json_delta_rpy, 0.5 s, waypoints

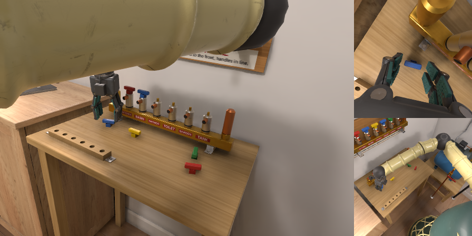R 637 275 810, 10 7 -99, 63 -78 0, 60. Camera 283 -379 1131, 68 61 -40, 70 -71 9

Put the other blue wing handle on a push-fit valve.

{"arm": {"position": {"x": 0.6, "y": -0.5, "z": -25.7}, "rotation": {"roll": -0.1, "pitch": 0.1, "yaw": -0.5}, "grip": 0.32}}
